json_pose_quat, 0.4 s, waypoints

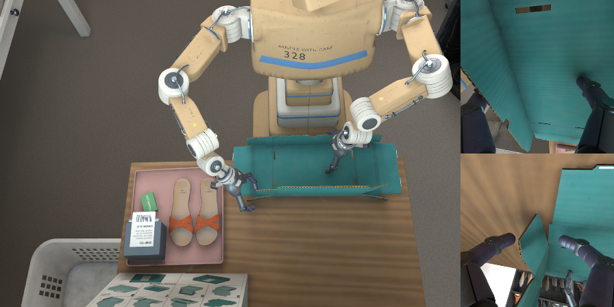R 544 -210 766, 20 51 -83, -98 11 -17, 58, tips 0 -38 137, 0 37 137. L 384 43 769, -18 -25 -95, 98 -6 -17, 114, tips 0 65 146, 0 -65 147. Base. Camera 1022 -125 2155, -42 -11 -90, -2 99 -11
{"right": {"position": [0.544, -0.210, 0.766], "rotation": [0.261, -0.655, 0.699, 0.124], "gripper": 0.058, "thumb": [0.000, -0.038, 0.137], "index": [0.000, 0.037, 0.137]}, "left": {"position": [0.384, 0.043, 0.769], "rotation": [0.030, 0.712, 0.684, -0.155], "gripper": 0.114, "thumb": [0.000, 0.065, 0.146], "index": [0.000, -0.065, 0.147]}, "base": [0.000, 0.000, 0.000]}

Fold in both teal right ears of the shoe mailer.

{"right": {"position": [0.468, -0.189, 0.778], "rotation": [0.197, -0.677, 0.703, 0.090], "thumb": [0.000, -0.037, 0.137]}, "left": {"position": [0.382, 0.044, 0.762], "rotation": [0.022, 0.710, 0.685, -0.160], "gripper": 0.117, "thumb": [0.000, 0.069, 0.146], "index": [0.000, -0.064, 0.147]}}
